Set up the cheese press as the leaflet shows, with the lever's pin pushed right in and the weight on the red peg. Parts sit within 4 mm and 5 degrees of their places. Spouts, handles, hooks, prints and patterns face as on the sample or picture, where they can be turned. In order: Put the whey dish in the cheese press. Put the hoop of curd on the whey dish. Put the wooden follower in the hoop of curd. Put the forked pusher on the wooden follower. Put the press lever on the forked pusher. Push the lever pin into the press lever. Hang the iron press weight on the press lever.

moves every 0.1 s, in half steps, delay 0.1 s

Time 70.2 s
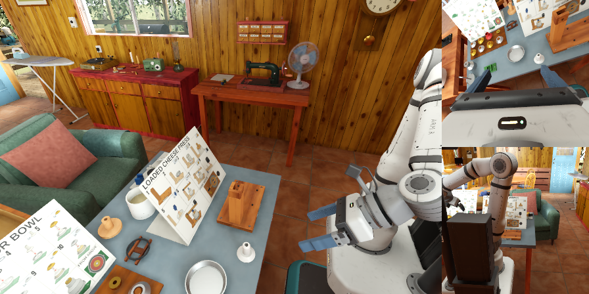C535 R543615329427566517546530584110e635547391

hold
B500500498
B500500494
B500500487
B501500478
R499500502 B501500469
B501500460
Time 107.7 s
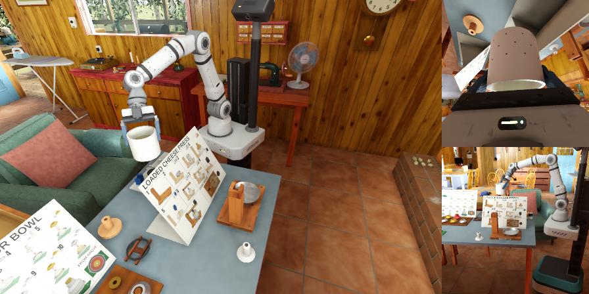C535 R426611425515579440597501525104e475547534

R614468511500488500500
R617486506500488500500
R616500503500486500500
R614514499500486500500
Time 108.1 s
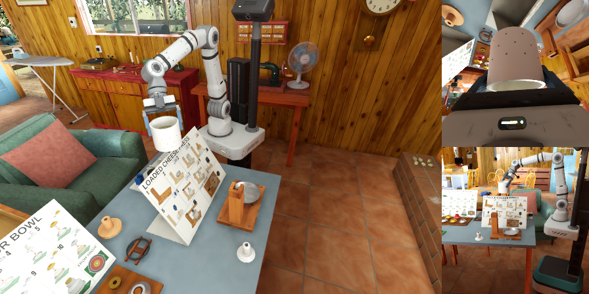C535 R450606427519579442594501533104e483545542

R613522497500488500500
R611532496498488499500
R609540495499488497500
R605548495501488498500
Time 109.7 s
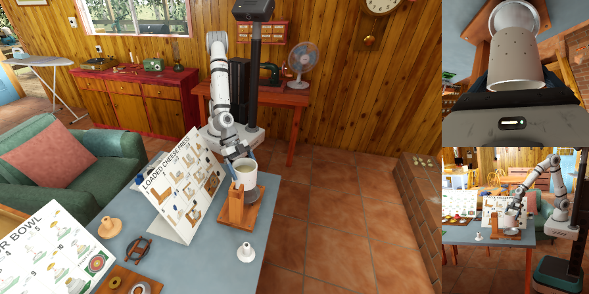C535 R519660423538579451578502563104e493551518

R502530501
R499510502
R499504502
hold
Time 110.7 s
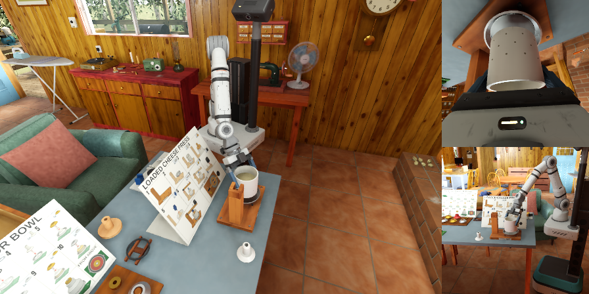C535 R520668423539579452577501564104e494553513

R499524502
R499520502
R501518503
R501518503
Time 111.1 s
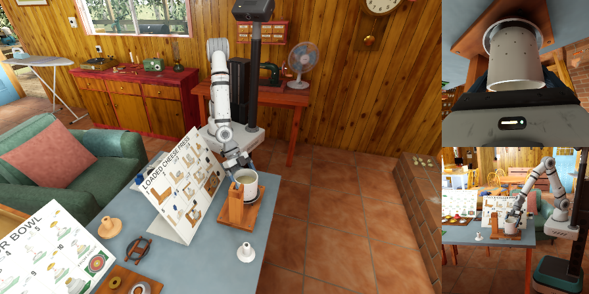C535 R520673423539579452577501564104e494555510

R499516502
R499514502
R499508502
hold
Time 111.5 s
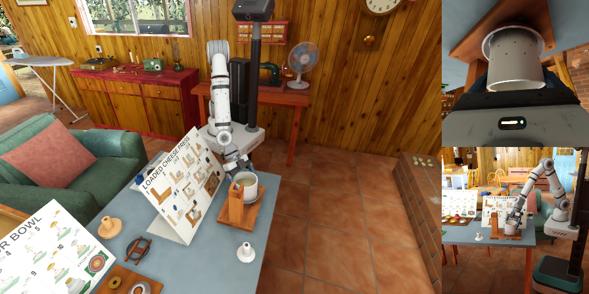C535 R520676423539579452577501564104e494556507

hold
hold
R500500500500500500510
hold
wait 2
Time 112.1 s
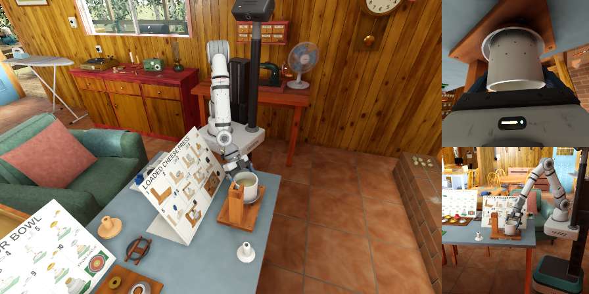C535 R520676423539579452577501564108e494556507

hold
hold
R494486508
R486470518
R478452529
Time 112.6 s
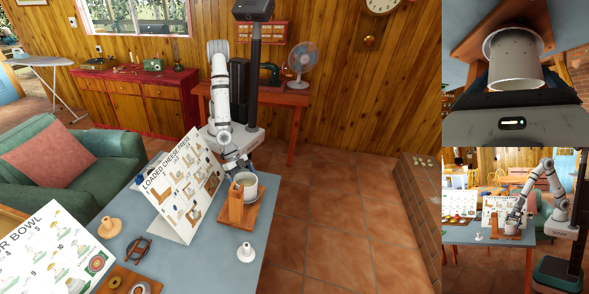C535 R518673425539579452577501564110e493555510

R472444535
R464434538500496504500
R458426536496492512460
R444420529493486521460
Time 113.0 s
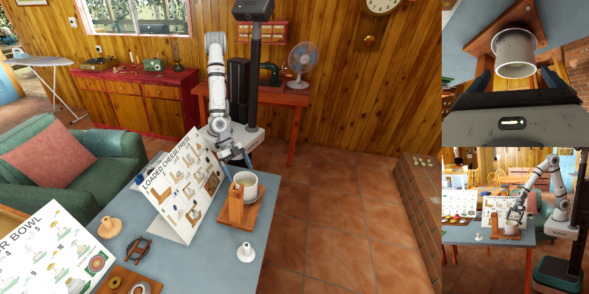C535 R510658433537580452574506567104e491548526

R431414520491482529460
R419412507490480531460
R413416497491480534460
R409420488493478535500
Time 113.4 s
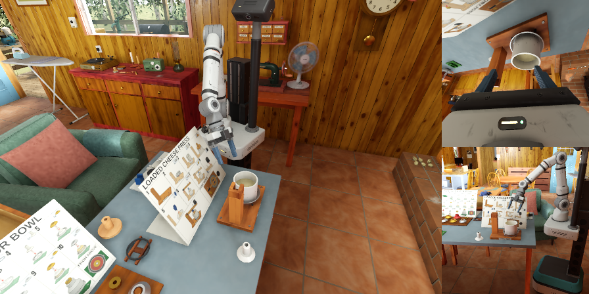C535 R493641434525584451560526575068e489545541

R406424484494478533500
R401428481494478533500
R400434479496478534500
R398440475496478534500
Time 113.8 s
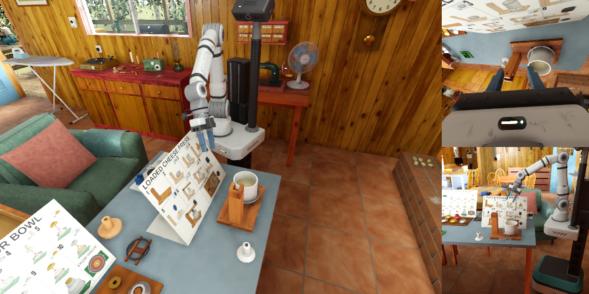C535 R476628431514586451543539581051e488544544

R394446473496478532500
R388456472498478533500
R386470471500478534500
R383488469500478534500
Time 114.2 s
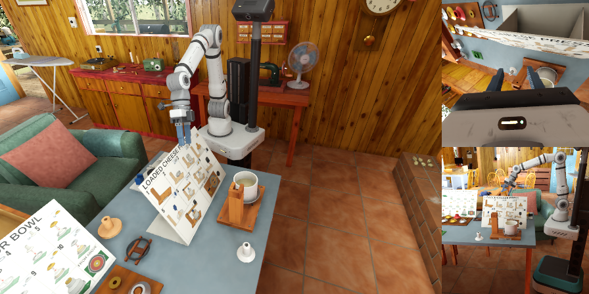C535 R453618426502587451519547586051e484545538

R384506467501478532500
R386526467503478533500
R392542465504478534500
R399558464505478532500
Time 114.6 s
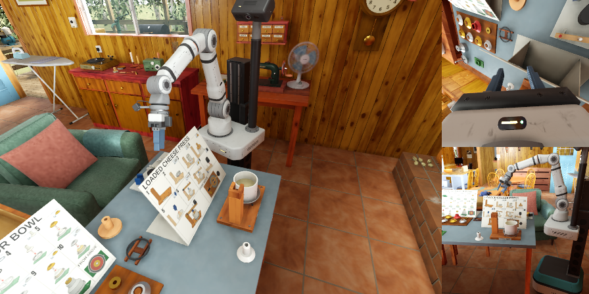C535 R430622419489587453494547588051e477549527

R407568462505478532500
R414578461505478532500
R419582461507478533500
R423586461508480532500
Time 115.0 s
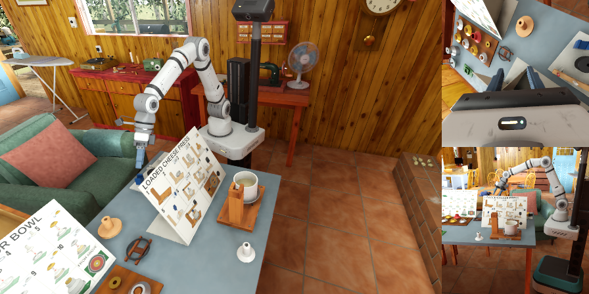C535 R411637412477586455470538587051e468556514

R426588461510480532500
R431590459511478531500
R434592458513478532500
R436594459513480532500
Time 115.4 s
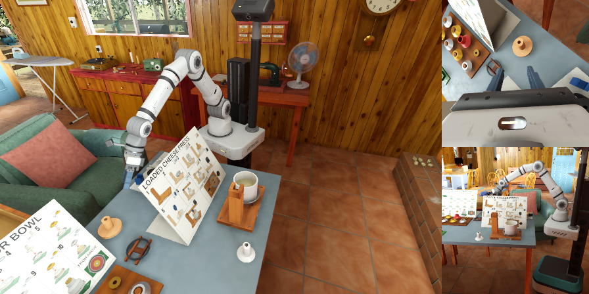C535 R396655404465583457450522584051e459566501

R440592459514480530500
R448582461513482527500
R459568467511486522500
R476544478506490514500
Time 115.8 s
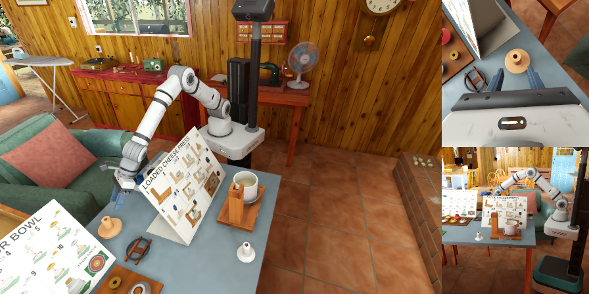C535 R385671396454580460438503578051e453580489

R486524488502494508500
R494510494
hold
hold
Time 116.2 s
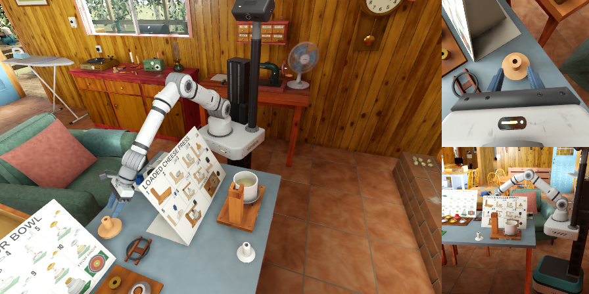C535 R382675394453579460435500576051e451583487

hold
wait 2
R494514494502500501500
R484528487
R475546480
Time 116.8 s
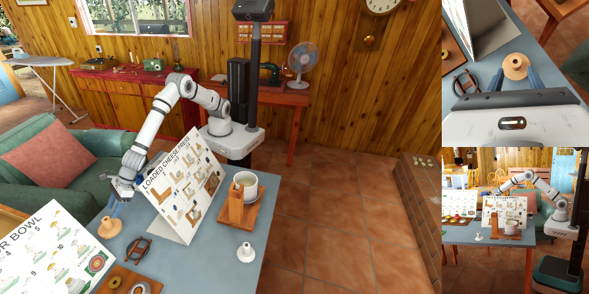C535 R382676393452579461435499576051e450586485

R469550477
R475542480
R481530485
R490514493499500502500
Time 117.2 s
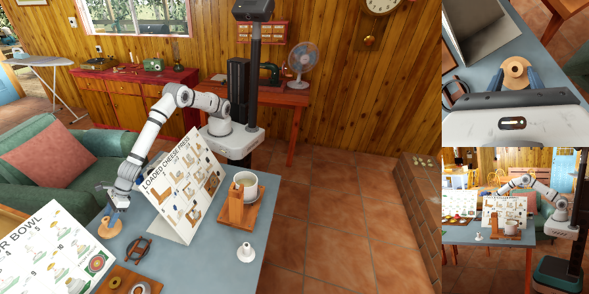C535 R376686389453579461436499576051e446595481

hold
hold
R502496501500500500460
R500498500500500500460
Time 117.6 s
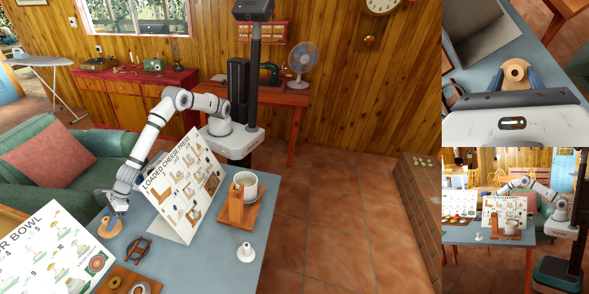C535 R376687388452578461436499576051e446595480

R500500500500500500460
R500500500500500500460
R500498500500500500461
hold
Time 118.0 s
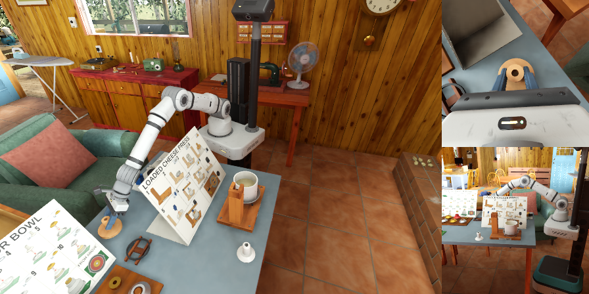C535 R375687388452578461436499576032e446596480

hold
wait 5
R502480501
R502460501
R504432502500498500500
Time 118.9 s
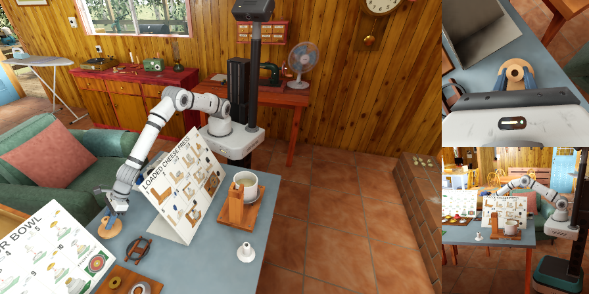C535 R376684388452578461436499576032e447593481

R505416503500496500500
R513396505500492500500
R524390510500490500500
R533388515500488500500
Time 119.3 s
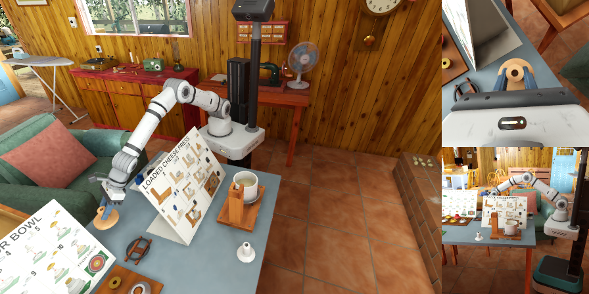C535 R377666389453578459433499574032e450583487

R540392519500488500500
R548396521500488500500
R556400523500488500500
R561404526501488498500
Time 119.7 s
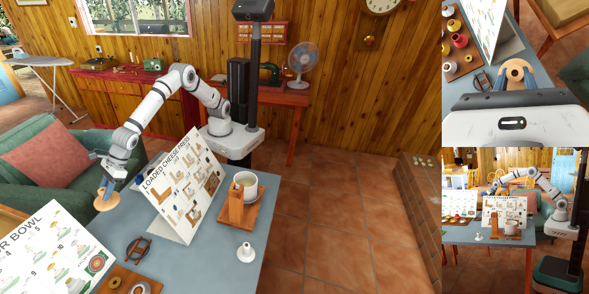C535 R386645393457578455427499568032e458570497

R566410529501488498500
R574416528500490500500
R582422530500490500500
R588428531500488500500
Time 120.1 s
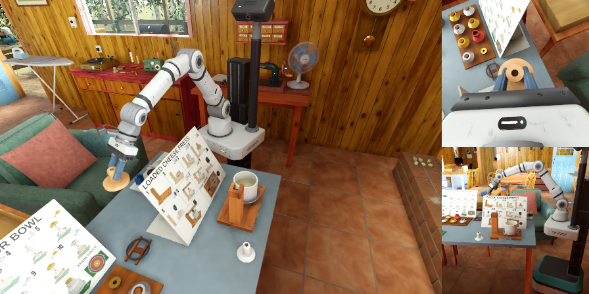C535 R400627399461578452422499562032e467559508

R591438533501488498500
R598450532501488498500
R604460530500488500500
R608472531500488500500
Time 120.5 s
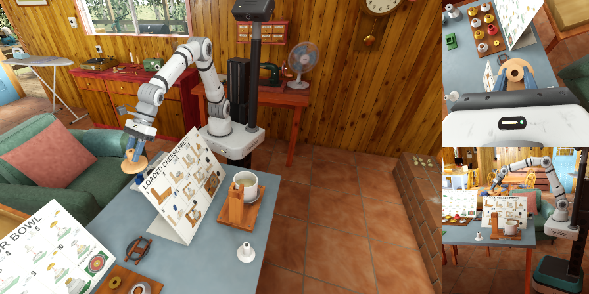C535 R420615405465579449417499555032e477551521

R612484528500488500500
R613498526501488498500
R614506524501488498500
R614516524501488498500
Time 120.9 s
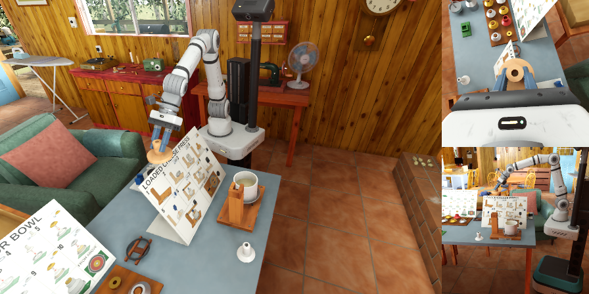C535 R443613411469578446412499548032e485547531

R612524523500488500500
R610532520500486500500
R608538519501486498500
R606544518501488498500
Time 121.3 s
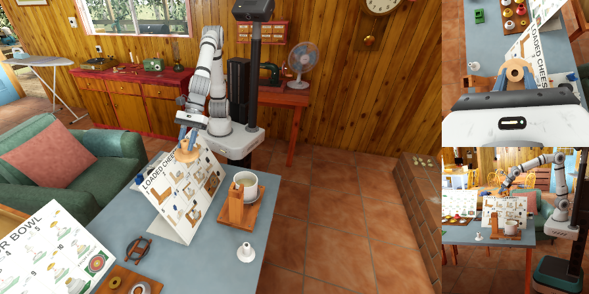C535 R466618415474578443408499540032e490545537

R606546518500488500500
R604550517500486500500
R602554516501486498500
R601560515501488498500
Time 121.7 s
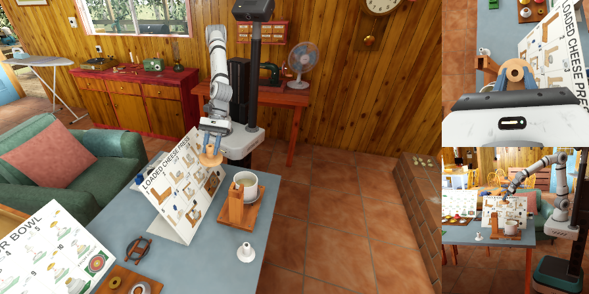C535 R488628419480578441405499531032e493545538

R599562514501488498500
R594566514498486499500
R587570515500488500500
R573566512500488500500
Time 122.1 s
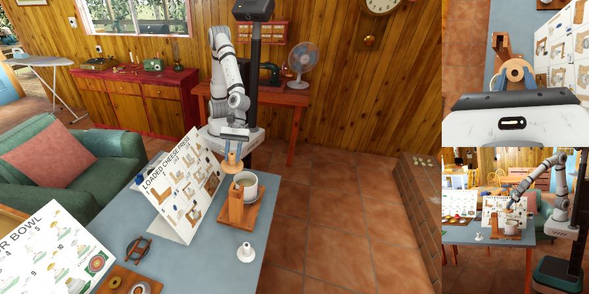C535 R508641422485578440403499523032e498547532

R555560507501490498500
R529544504
R512526502
R504512502
